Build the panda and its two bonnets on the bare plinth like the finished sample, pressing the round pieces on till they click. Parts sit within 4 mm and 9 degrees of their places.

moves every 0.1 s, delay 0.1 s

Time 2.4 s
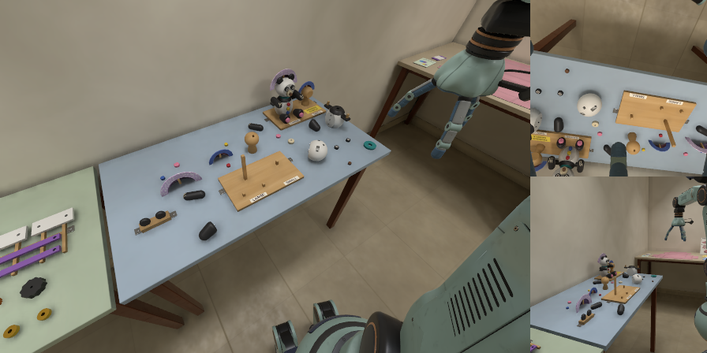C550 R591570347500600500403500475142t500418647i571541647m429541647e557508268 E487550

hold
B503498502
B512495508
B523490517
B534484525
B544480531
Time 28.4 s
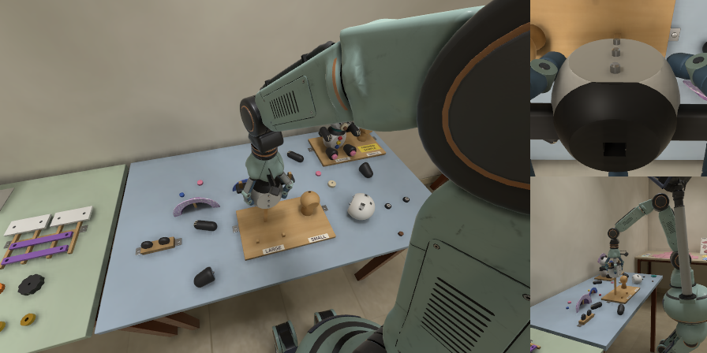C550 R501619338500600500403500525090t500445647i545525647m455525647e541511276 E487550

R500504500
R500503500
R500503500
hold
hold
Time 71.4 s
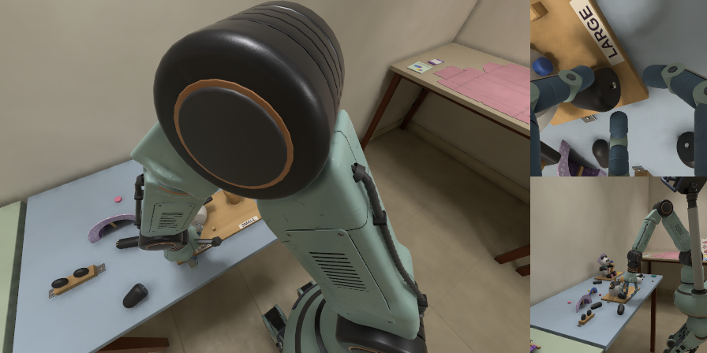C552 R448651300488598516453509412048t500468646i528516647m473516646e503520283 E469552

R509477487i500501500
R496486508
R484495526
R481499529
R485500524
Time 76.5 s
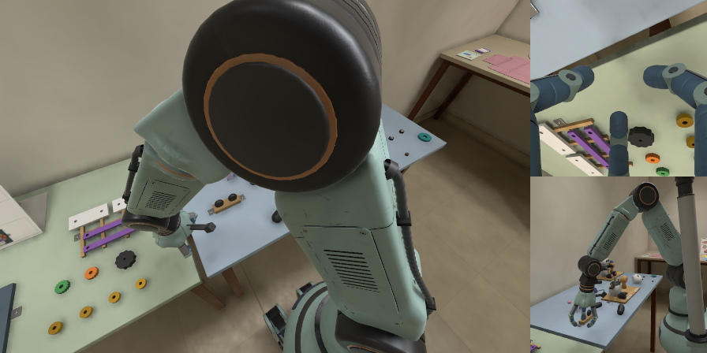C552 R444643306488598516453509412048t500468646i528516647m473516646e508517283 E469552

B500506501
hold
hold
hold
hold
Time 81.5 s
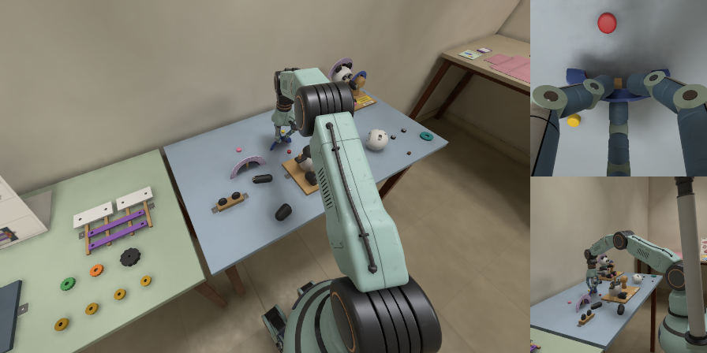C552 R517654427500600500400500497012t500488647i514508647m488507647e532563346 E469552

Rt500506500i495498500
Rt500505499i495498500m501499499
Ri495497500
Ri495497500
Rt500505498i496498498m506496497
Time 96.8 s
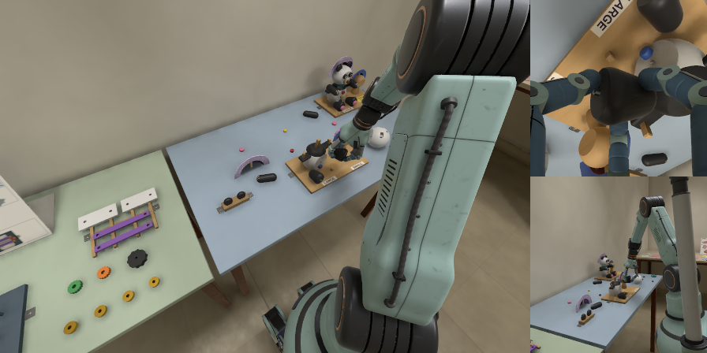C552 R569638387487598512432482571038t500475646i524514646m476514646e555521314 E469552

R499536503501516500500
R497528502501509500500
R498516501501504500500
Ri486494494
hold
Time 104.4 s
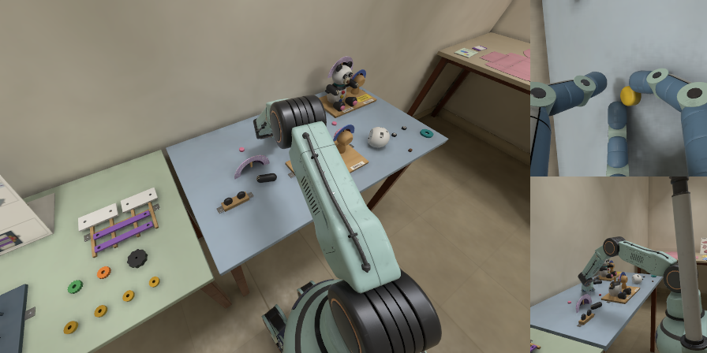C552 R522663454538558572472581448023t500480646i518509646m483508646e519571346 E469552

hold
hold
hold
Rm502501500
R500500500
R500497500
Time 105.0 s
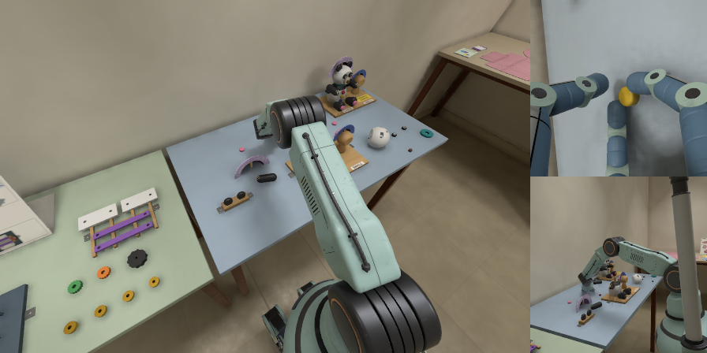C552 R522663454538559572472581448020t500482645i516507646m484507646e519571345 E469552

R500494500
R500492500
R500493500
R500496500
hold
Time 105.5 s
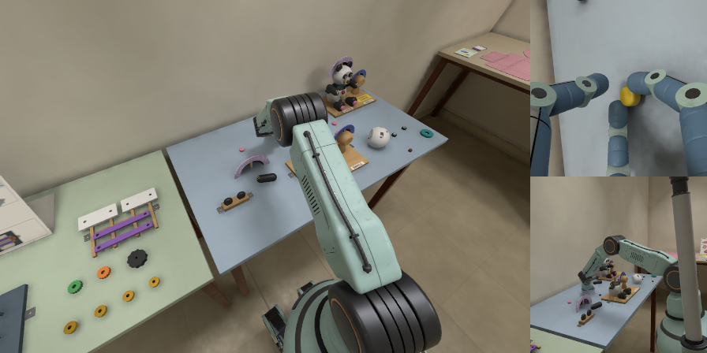C552 R522660453538559572472581448020t500482645i516508646m485508646e520569345 E469552

hold
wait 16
R501485498500501502500
R503469494500503505500
R507459486500506511500
R511457480500509517500
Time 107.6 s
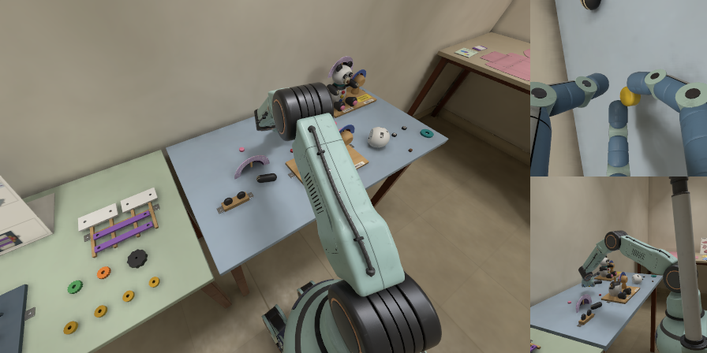C552 R523652451536561571466579449020t500482645i516508646m485508646e521563343 E469552

R513456475500512521500
R514457473499514523500
R515457471499516524500
R517460469498517525500
R518467465498517525500
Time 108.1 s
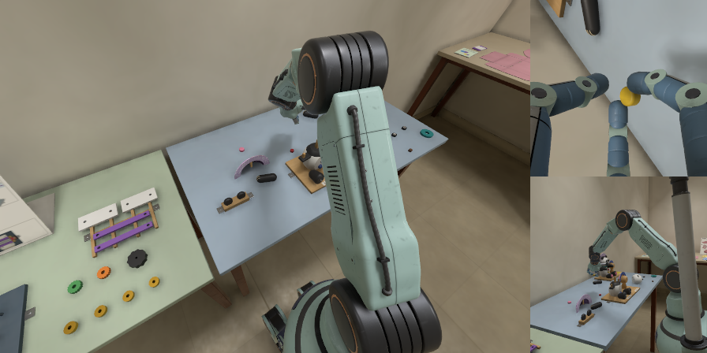C552 R531628437525574562427557463020t500482645i516508646m485508646e529537329 E469552

R520474461498518524500
R522484458498519524500
R523492457498519524500
R523497457498520523500
R523500456497520523500
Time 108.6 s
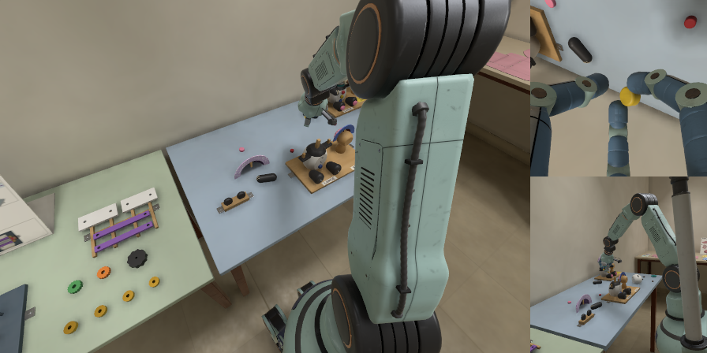C552 R543618416509584554402516492020t500482645i516508646m485508646e539520311 E469552

R523500455497520523500
R523500456497520523500
R523502455497520523500
R523507456497520523500
R520518462497520522500
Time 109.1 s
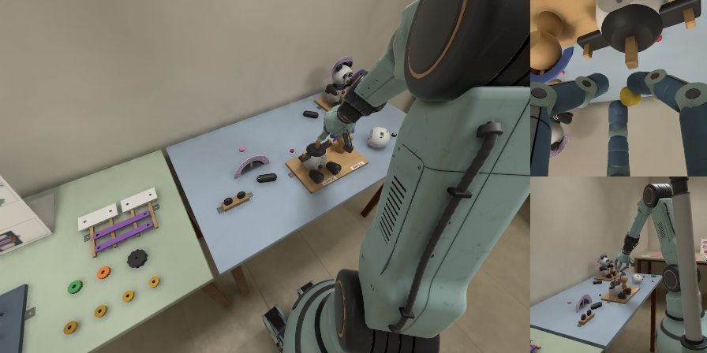C552 R556619391491587549408474530020t500482645i516508646m485508646e546511295 E469552

R517531469496520521500
R511543482496520520500
R505550493497519520500
R501550500498517518500
R499545504498514515500
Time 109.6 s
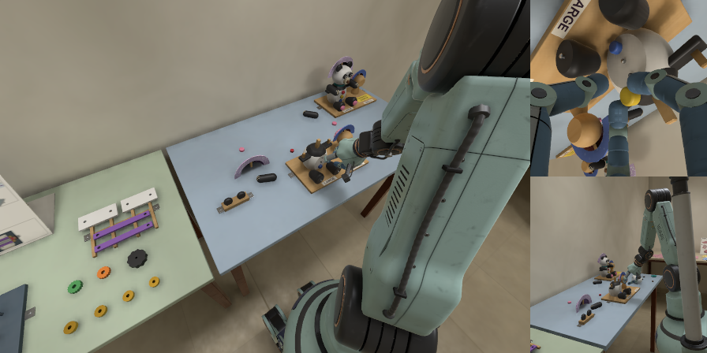C552 R562640380476584549441447561020t500482645i516508646m485508646e554515303 E469552

R496536508498510510500
R494525511499506506500
R495512507500503503500
R498503502
hold
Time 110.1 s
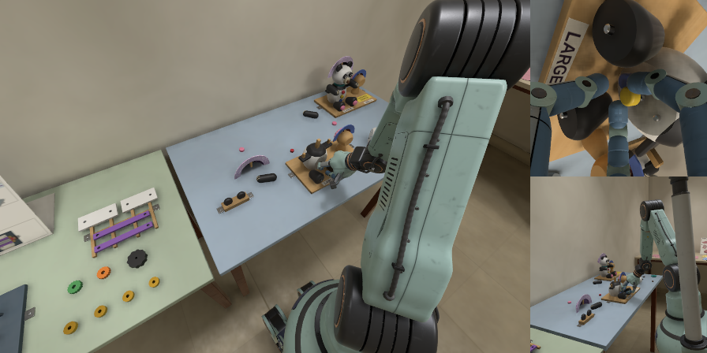C552 R560654383471581551458442569020t500482645i516508646m485508646e559525318 E469552

hold
hold
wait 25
R500500502500498500500
R500500504500496500500
R501500505500496500500
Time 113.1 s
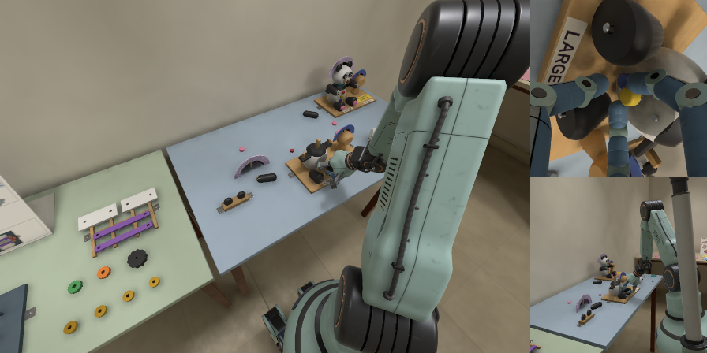C552 R559654384470581550456441568020t500482645i516508646m485508646e559525319 E469552

R501500505500496500500
R499500504
R498499504
R497499504
R498500503
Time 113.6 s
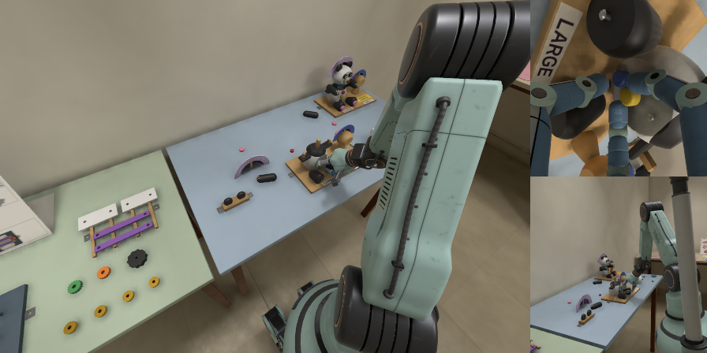C552 R559654386467581549453441566020t500482645i516508646m485508646e560526320 E469552

R499500502
R499500502
hold
hold
hold
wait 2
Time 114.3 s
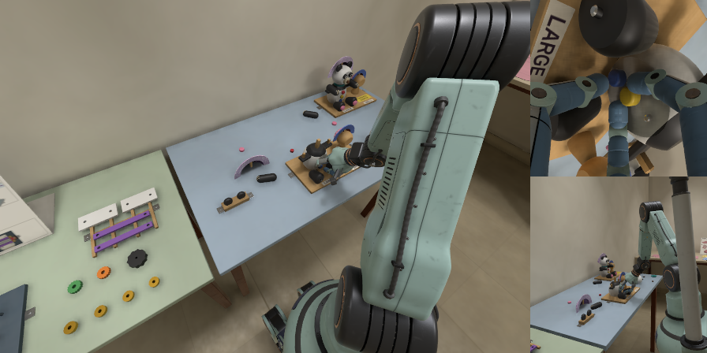C552 R558654387467581549453441566020t500482645i516508646m485508646e560527320 E469552

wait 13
R497500499500505500500
R495500498500509500500t500502500i496499499m504498499
R496500498500506500500t500501500i498500499m502500499
Rt500497501i502502500m498502500
Rt500494501i504504501m496504500
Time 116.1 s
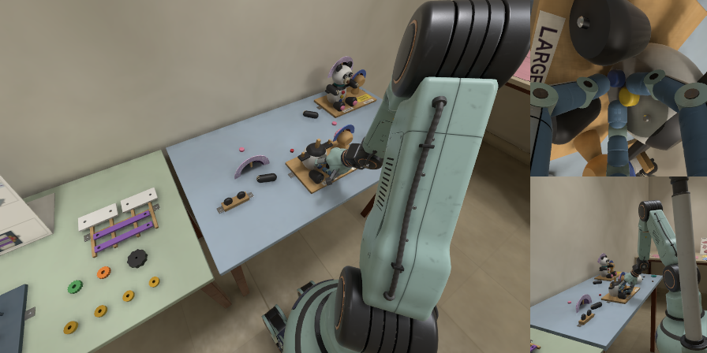C552 R557654387472581551459441570018t500483645i515507646m484508646e558526319 E469552

Ri504504501m496503501
Ri504504501
hold
Ri504504501m499501500
R500500500m499501500
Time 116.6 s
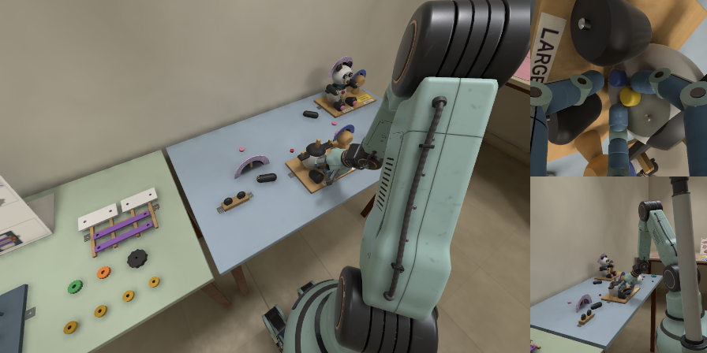C552 R557654387472581551459442570028t500477646i519510646m481511647e558526319 E469552

R503500495i503504502
R506500490t500505500i498500501m503499500
R504499492i496498500m504498500
R501499498t500505500i495496499m504498500
Rt500505500i495497500m504498500
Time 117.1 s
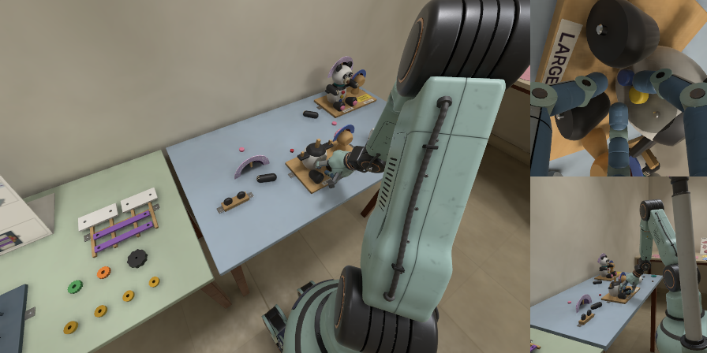C552 R559653384471581551459441570024t500481646i518511647m483510646e558525318 E469552

R499500501501500500500t500505500i496497500m504498500
R499500501501500501500t500505500i496497500m504497500
R499500502501500501500t500505500i495497500m504497500
Rt500505500i495497500m504497500
R499500501501500501500t500505500i495497500m505498500
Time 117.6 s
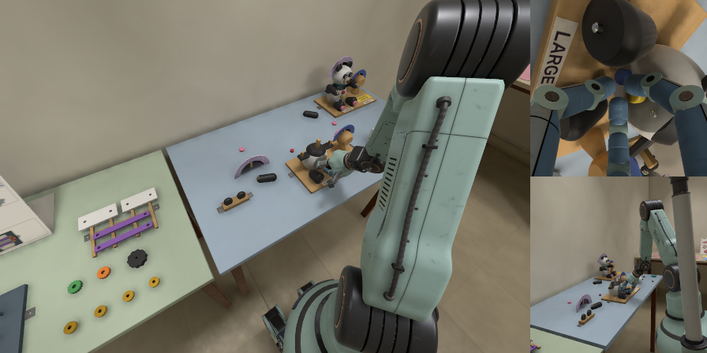C552 R558653385471580552459440569009t500489647i512507647m488506647e559525319 E469552

R499500501t500505500i495497500m505498500
R500500501501500500500t500505500i495497500m505497500
R499500502501500500500i495497500m505497500
R499500502t500505498i494496497m506496497
R498500503t500506497i493496496m507496496
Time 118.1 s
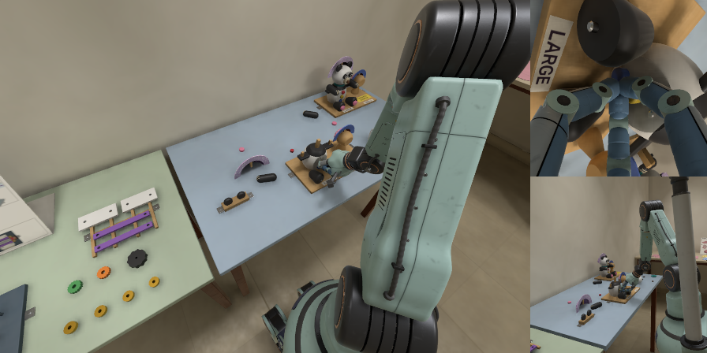C552 R558653385470579554460439568000t500493648i507504648m493504648e559526319 E469552

R497500505t500506497m506497496
R496500507i493497496
R495500509t500507497m506498497
R494500511t500507496i493500497
R492501512
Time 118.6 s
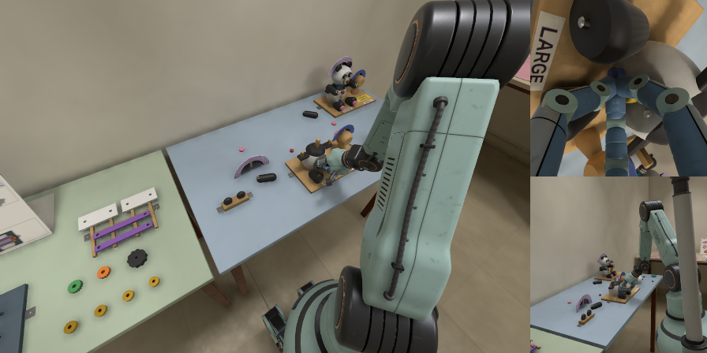C552 R557653387470579553460439568000t500491649i507499646m493500646e558526320 E469552

R492501513t500508496i494502498
R492502514i494504498m506503498
hold
Rt500510496m505506500
Ri495508500
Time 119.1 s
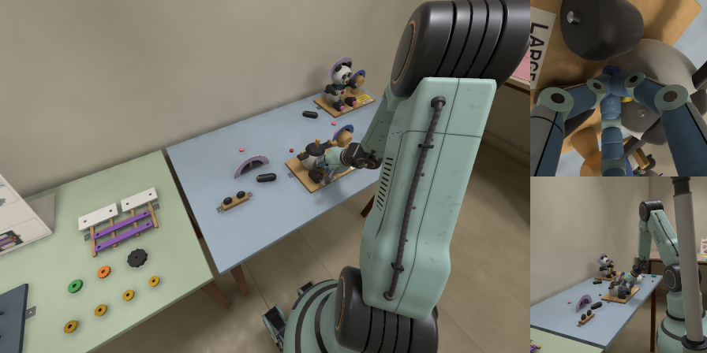C552 R556652389471579553460439569004t500487649i507495644m493495644e557526320 E469552

Rm505507500
R494503510t500509495
R496503506
R499503502t500509496i496509500m505508500
R501502497
R504500492t500507497m503504500
R507491485501499501500t500500498i501506500m499506500
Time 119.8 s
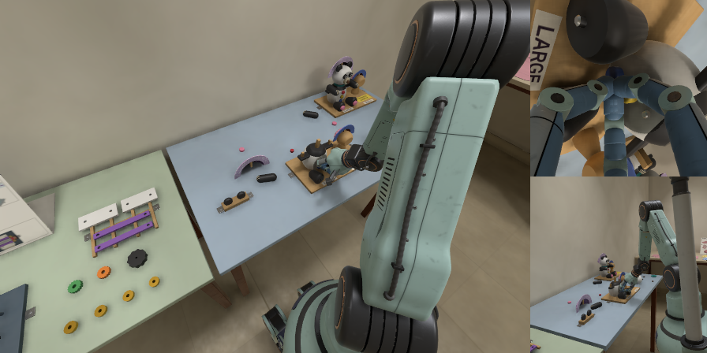C552 R557653387470579553460439568000t500490648i507500645m493500645e558526319 E469552

R509481481500496501500t500489499i510509501m491509501
R505470489499486503500t500482500i515511501m485511501
R498465499497477506500
R494465506494472506500t500493500m492504501
R491468510491471504500i503501501
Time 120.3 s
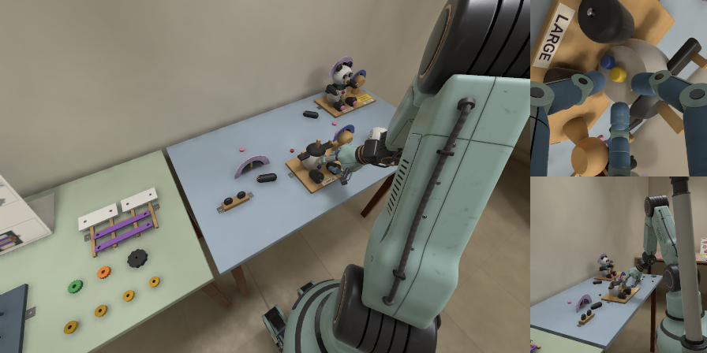C552 R559641381457578546451437560030t500476647i519513646m481512646e561520312 E469552

R488471514489472502500t500501500
R486475516488473500500i500499500m500499500
R484479518487474496500i499499500
R482483520487475493500t500501500i499499500
R479488521487476489500i499499500
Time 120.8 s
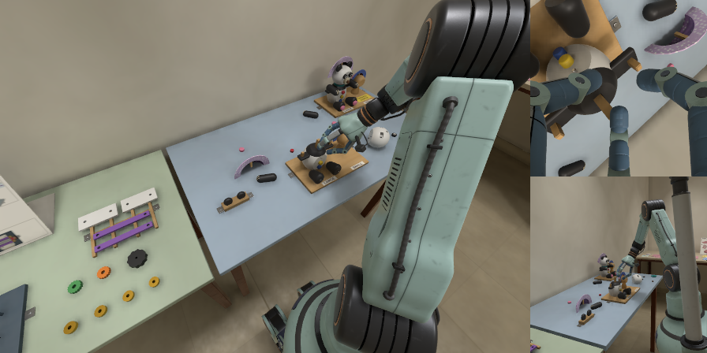C552 R552626387444583502425448540034t500475647i522513647m479513647e560526319 E469552

R477493522487477486500m501499500
R476497522489480483500t500501500i499499500
R475501522491482480500
R475506521493483478500
R477511519495485476500
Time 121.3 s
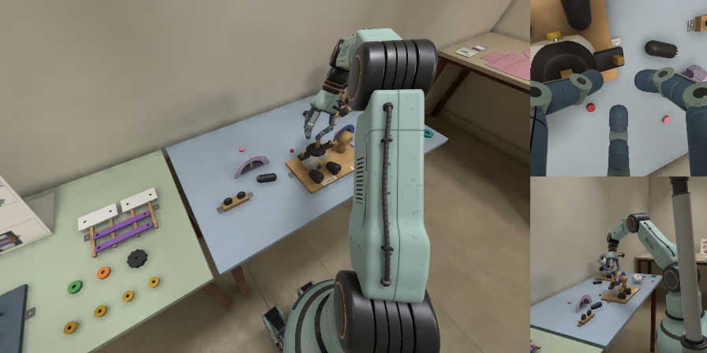C552 R540623397477591465403480512031t500477647i521512647m479512647e549543336 E469552

R479516517498487474500
R481521515502488474500
R484525512505489474500
R486528510507490473500
R488530509510491473500
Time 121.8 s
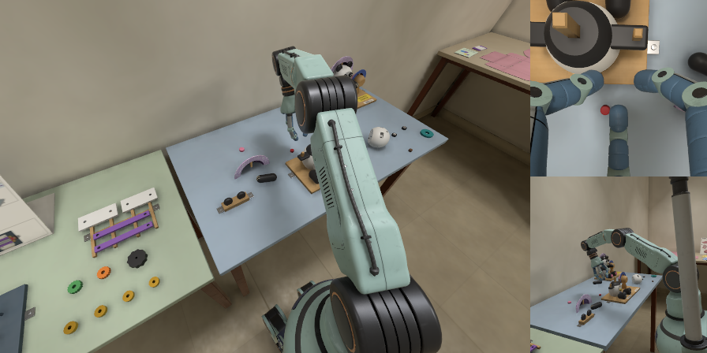C552 R531632406530589465405528489031t500477647i520512647m480512647e530561344 E469552

R488532508513492474500
R489534507515492475500
R489535507516493477500
R490532506516494481500
R492527505514495485500
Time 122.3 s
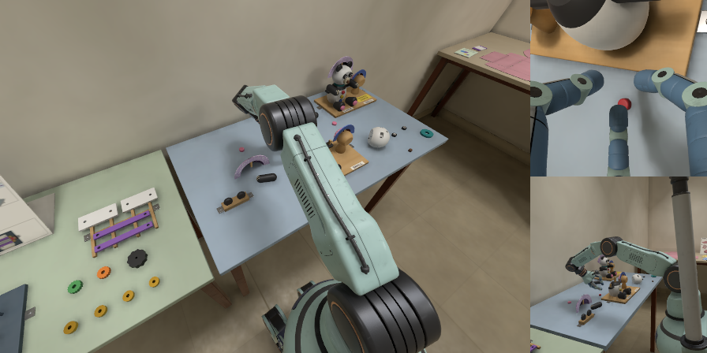C552 R525649411572569492431571490031t500477647i520512647m480512647e512572343 E469552

R496516503508497492500
R499506501
hold
hold
R507502507
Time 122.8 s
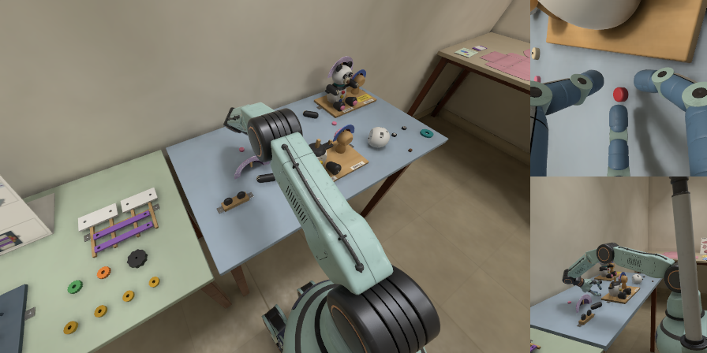C552 R523656413581559504441581497031t500477647i520512647m480512647e507578342 E469552

R514505513
R516509515
R515511514
R509513508
R503512503t500506500i495497500m505497500
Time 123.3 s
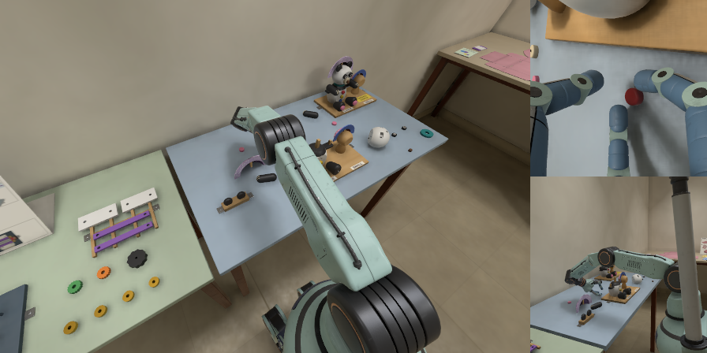C552 R529660419581559504441581497031t500477647i520512647m480512647e511585345 E469552

R500508501500500499500t500503499i498499499m502499499
Rt500503499i497498499m504498499
R500502500t500502499i497499499m503500499
hold
hold
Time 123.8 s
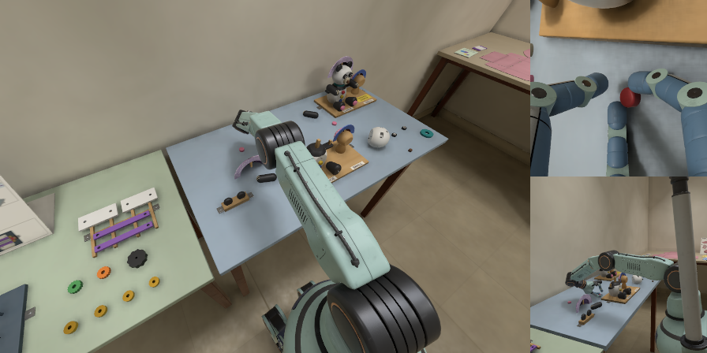C552 R530663420581558504442581497021t500482646i516508645m484508645e511589346 E469552

hold
Rm502501500
hold
R500497500
R500494500
R500492500
R500493500
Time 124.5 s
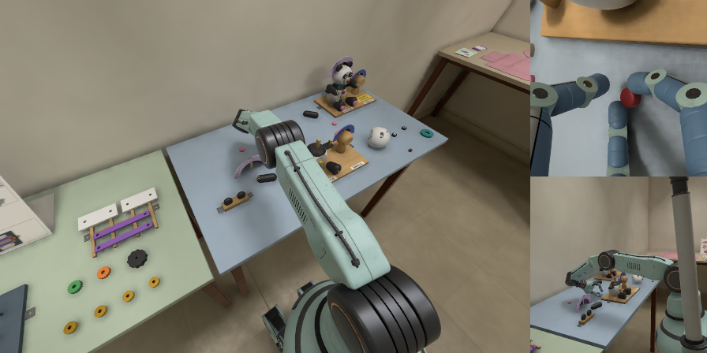C552 R530662419581558504442581497020t500482646i516508646m484508646e511588346 E469552

R500496500
hold
hold
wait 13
R501484499498501503500
R503467497495502507500
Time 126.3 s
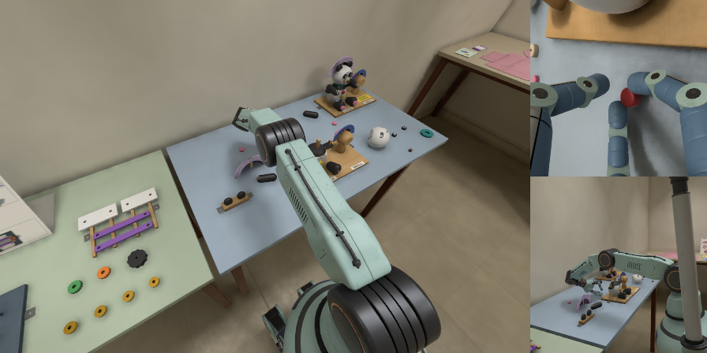C552 R530660419581558504442581497020t500482646i516508646m484509646e511586346 E469552

R506459495489504514500
R508458492484506521500
R510458492484507525500
R511462491486508527500
R512464490488509528500
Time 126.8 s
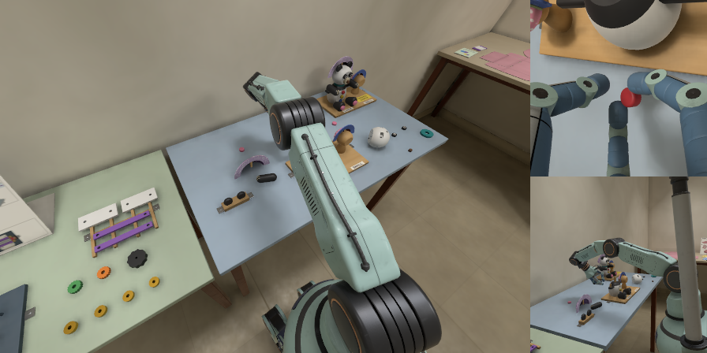C552 R532640416560578483420559487020t500482645i516508646m484509646e521571346 E469552

R512466489491510529500
R514470486495511529500
R517472483498513529500
R520477479501515528500
R521484476504516527500
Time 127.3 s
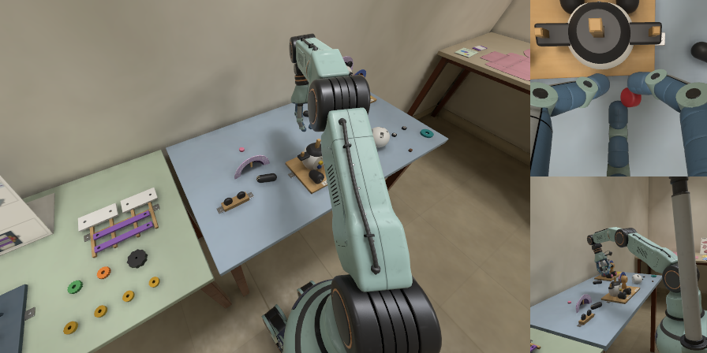C552 R538623409509593464400509499020t500482645i516508646m484509646e540558345 E469552

R522491473508518525500
R523497472510520522500
R523503471512522519500
R521510472513523515500
R519517473514525511500
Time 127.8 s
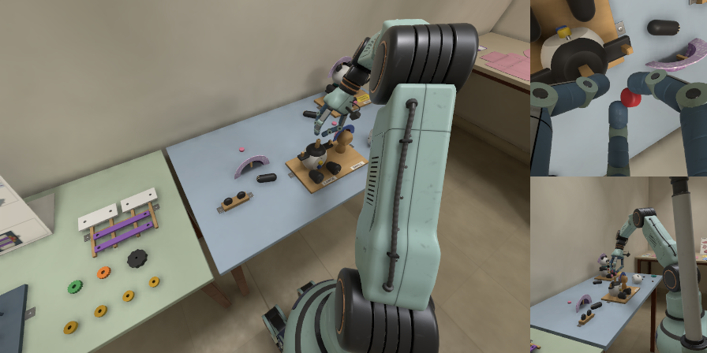C552 R549619395457589485412463530020t500482645i516508646m484509646e557532326 E469552

R516523475513526507500
R514528478512528503500
R511533481511529500500
R509536484509529498500
R507537488506528496500
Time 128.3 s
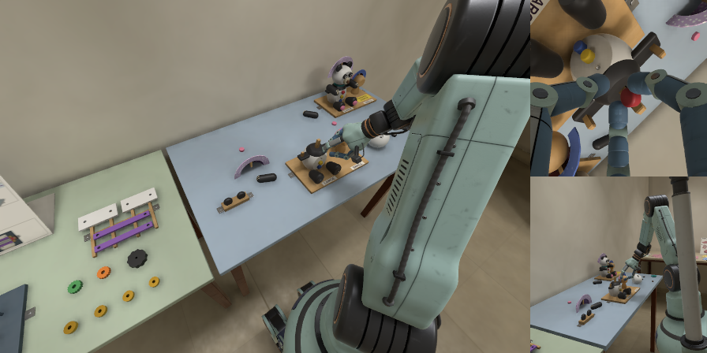C552 R558632384451581531440443556020t500482645i516508646m484509646e560520311 E469552

R502533496503521495500
R498526503501513496500
R497515504501506498500
hold
R500500500500501500500
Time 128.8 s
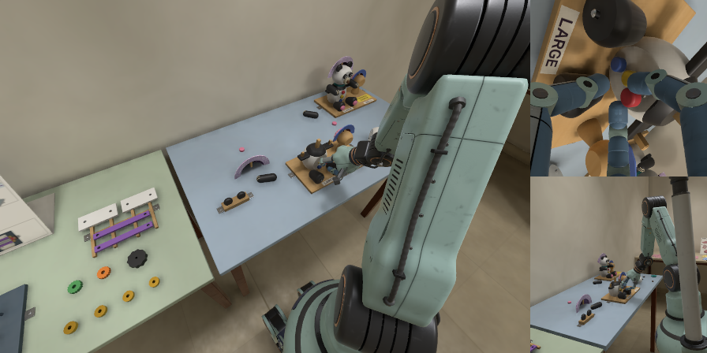C552 R560648383470581550458442569020t500482645i516508646m484509646e558522313 E469552

hold
hold
hold
hold
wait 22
R497500504
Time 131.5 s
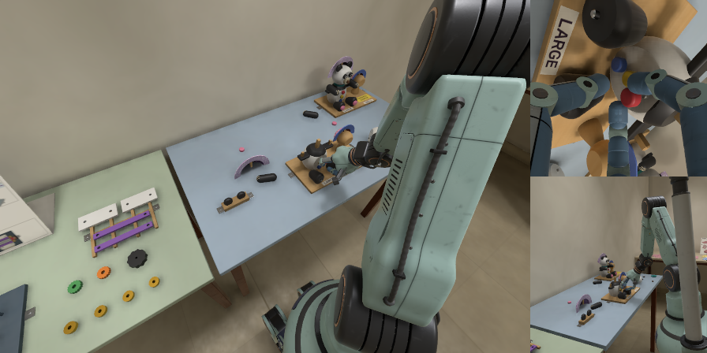C552 R560648383470581550458442570020t500482645i516508646m484509646e558522314 E469552

R494500507500501501500
R494500507
R497500505501501500500
R499500504
R499500503
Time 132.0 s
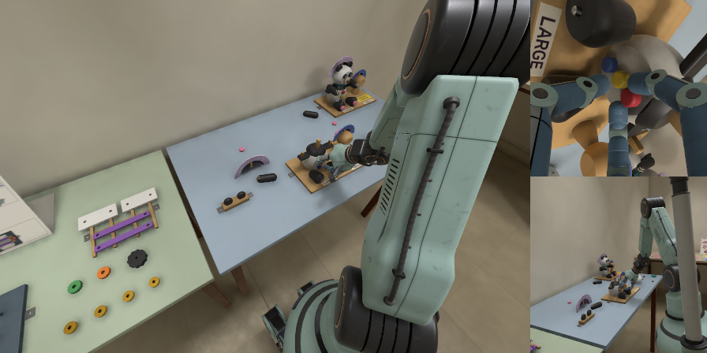C552 R558648385470581551459441570020t500482645i516508646m484509646e557522315 E469552

R498500503
hold
R499500501
hold
hold
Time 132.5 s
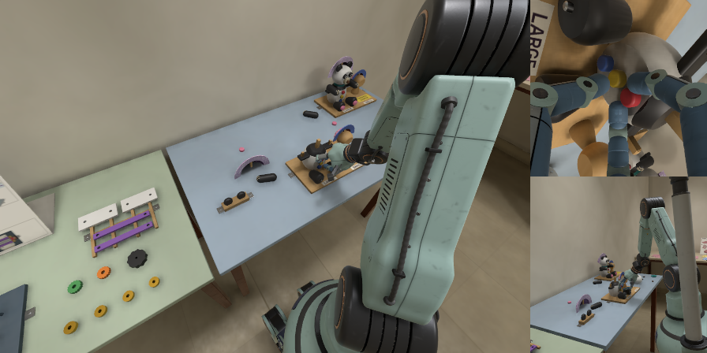C552 R557648387470581551460441570020t500482645i516508646m484509646e557522315 E469552

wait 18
Rt500499500i499501500m501500500
Rt500497500i501502500m499501500
Rt500495501i503503501m497503501
Ri503503501m496503501
Ri504503501
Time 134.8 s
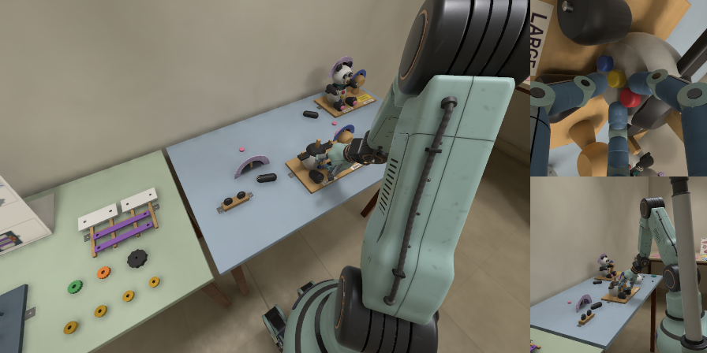C552 R557648387470581551460441570023t500480646i517509646m483509646e557522315 E469552

hold
Ri503503501m498502500
Ri503503501m498502500
R502500497i503504501
R505499492t500501500i502503501m499502501
R505499492t500505500i496498500m503498500
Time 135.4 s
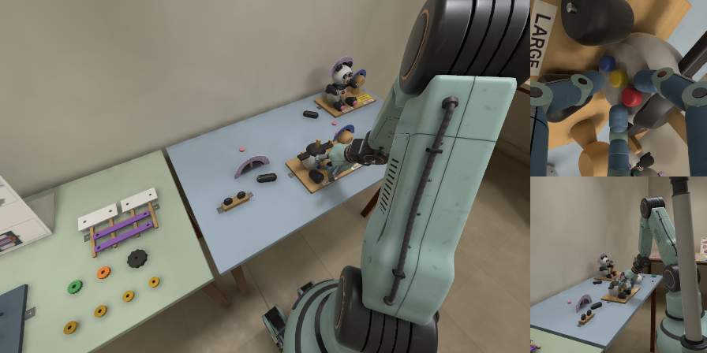C552 R558648386470581551459441570031t500477646i521512647m480512646e557522315 E469552

R502499496i496497500
R500499500t500505500i495497500m504497500
Rt500505500i496497500m504498500
R499500501501500501500t500505500i495497500m504498500
R499500502t500505500i495497500m504498500
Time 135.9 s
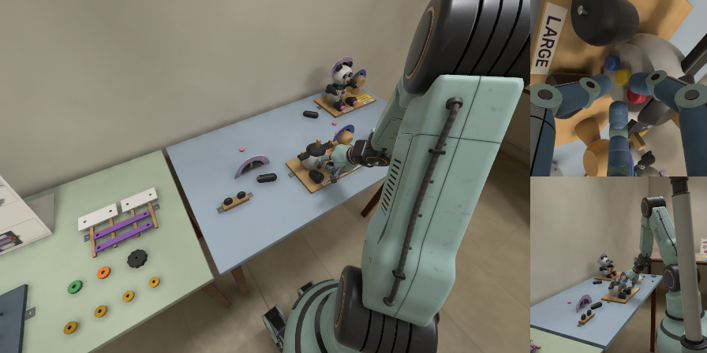C552 R559647384470580552460440570018t500485647i515509647m484509647e557521314 E469552

R499500502t500505500i495497500m504498500
R499500502501500500500t500505500i495497500m504498500
Rt500505500i495497500m504497500
R499500501501500501500t500505500i495497500m504497500
Rt500504500i495497499m505497500
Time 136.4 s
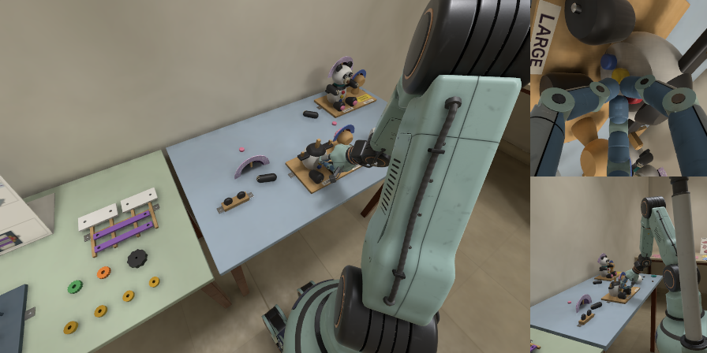C552 R558647385469579553460439568003t500493647i508505647m490506647e557522314 E469552

R499500502m505498500
R498500503t500502499i497499499
R498500504t500506497i493496496m506498496
R497500506i492497496m506498496
R495500509
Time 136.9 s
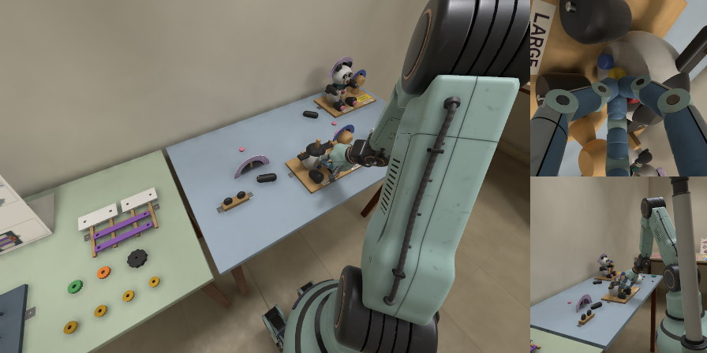C552 R557647386469579553461438568000t500493648i507502647m492502647e557522315 E469552

R494500511
R493501513i493500498m506501498
R493501513t500508496i494502498
R492502514
R492502514t500509496i494505499m505505499
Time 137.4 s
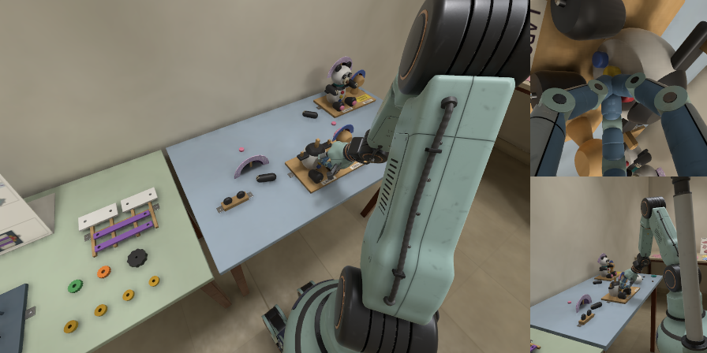C552 R556646389469579553461439569003t500488649i507496645m492496645e556522316 E469552

hold
R493503512i494508500
Rt500509496i495509500
hold
R495503509
R497503504m504508501
R500503499t500508496i496509501
